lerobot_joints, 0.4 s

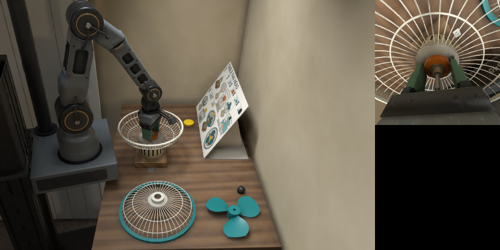R joints -7 7 143 0 31 47, 334 33 133, 0 0 -100, -64 -76 0, 54. Torso joints 543. Base. Camera 96 -1012 901, 29 77 -56, 95 -32 5
{"j1.pos": -6.8, "j2.pos": 7.0, "j3.pos": 142.5, "j4.pos": 0.0, "j5.pos": 30.5, "j6.pos": 46.9, "grip.pos": 58, "t1.pos": 542.7, "forward.pos": 0.0, "left.pos": 0.0, "turn_left.pos": 0.0}

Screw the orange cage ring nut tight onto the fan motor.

{"j1.pos": -6.8, "j2.pos": 7.0, "j3.pos": 142.5, "j4.pos": 0.0, "j5.pos": 30.5, "j6.pos": 101.8, "grip.pos": 53, "t1.pos": 542.6, "forward.pos": 0.0, "left.pos": 0.0, "turn_left.pos": 0.0}
